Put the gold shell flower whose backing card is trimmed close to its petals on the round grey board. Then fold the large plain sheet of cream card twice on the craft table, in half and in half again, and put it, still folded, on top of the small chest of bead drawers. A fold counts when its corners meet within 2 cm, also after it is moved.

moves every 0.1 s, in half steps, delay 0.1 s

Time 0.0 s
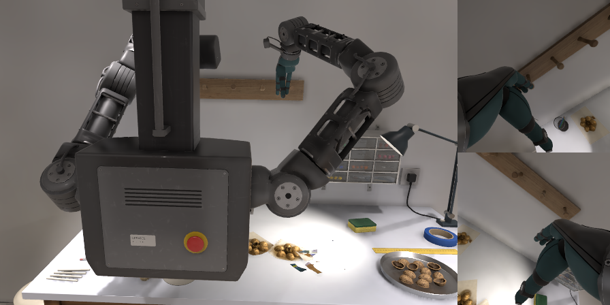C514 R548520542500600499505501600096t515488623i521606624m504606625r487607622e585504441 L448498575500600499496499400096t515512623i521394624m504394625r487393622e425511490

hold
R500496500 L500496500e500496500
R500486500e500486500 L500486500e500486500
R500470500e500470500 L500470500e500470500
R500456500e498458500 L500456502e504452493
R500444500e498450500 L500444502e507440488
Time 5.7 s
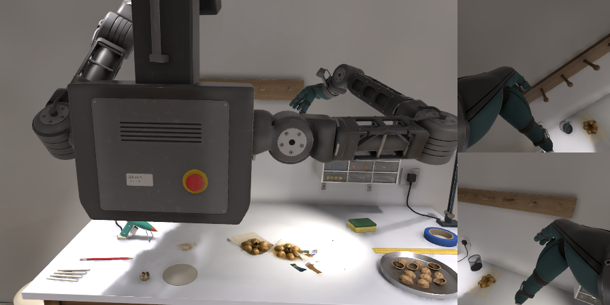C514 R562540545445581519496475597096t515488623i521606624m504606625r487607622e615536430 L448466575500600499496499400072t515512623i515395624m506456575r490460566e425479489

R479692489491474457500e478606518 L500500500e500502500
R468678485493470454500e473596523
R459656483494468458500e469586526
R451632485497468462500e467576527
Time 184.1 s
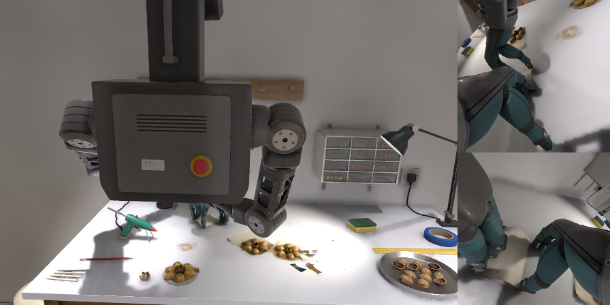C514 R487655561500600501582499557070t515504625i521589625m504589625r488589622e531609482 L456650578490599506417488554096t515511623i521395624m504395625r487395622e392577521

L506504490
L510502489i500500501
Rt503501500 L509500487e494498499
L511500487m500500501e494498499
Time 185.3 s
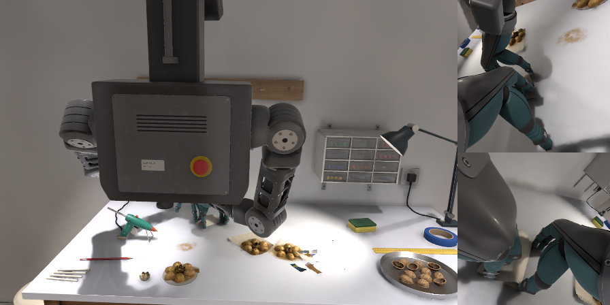C514 R487655561501600501582499557071t514504624i521589625m504590625r488589622e531609482 L460651574490599507416488554096t515511623i520400626m504398626r488397622e391578521

Rt506502500 Li502491496m500496499r500496499
Rm500500501 Li502492497r500496499
Rm500500501 L503500497i502492497m500497500
L498498500
Rt507501501 L494498508
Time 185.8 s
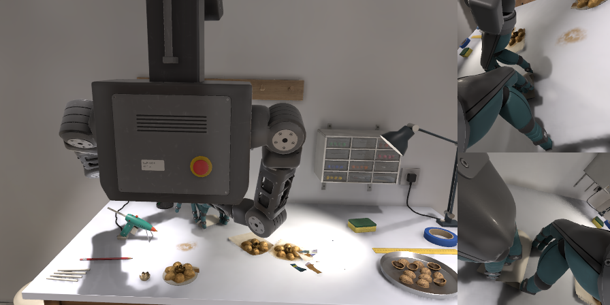C514 R487655561501600501582499557070t514504624i521589625m504590625r488589622e531609482 L460651574490599507416488554096t515511623i521396625m504395625r488395621e391578521

Rm499500501 L487496514
L485494516
Rt507501501 L482490519m500501500
L481488521500500500500i501497499m500502500r500502501
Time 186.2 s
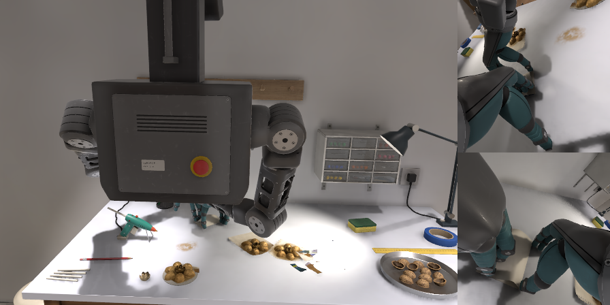C514 R487655561501600501582499557070t515504624i521589625m504590625r488589622e531609482 L457650576490599506417488554096t515511623i522393624m504393625r488393621e391577521

L479484524502494500500i500501500
L478480526500484500500i499504502
Rt501501500 L480474530500476500500i498505502r500501500
L490472533500472500500
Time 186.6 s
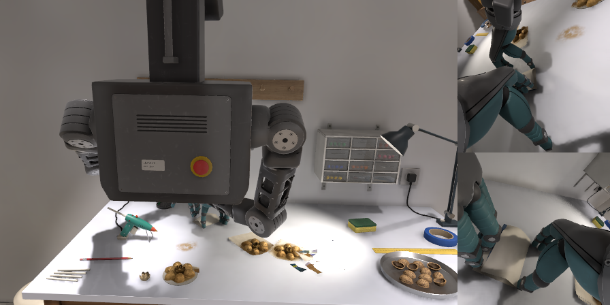C514 R487655562501600501582499557070t519505625i521589625m504590626r488589622e531609482 L453647581490599506414488550096t515511623i522392623m504395625r488394622e390576522

Rt500501500m500499500 L500472533500470500500
Rt499501500 L506474532500472500500
L507484519500482500500
Rt498501500
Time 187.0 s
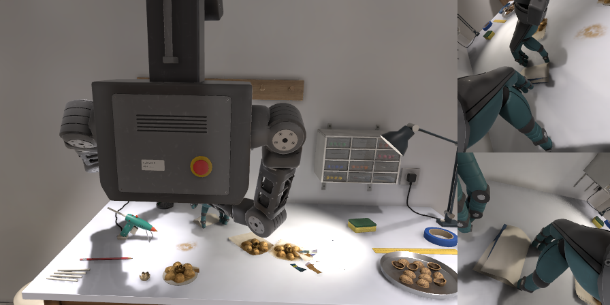C514 R487655562501600501582499557070t518504625i521589625m504590625r488589622e531609482 L453642587489599504406488532096t515511623i521395625m504395625r488395622e390574523

Rt497501499 L500500500
L500500498
Rt497501499
R502498493t497487500i500512500m501513500r500512500 L493494496
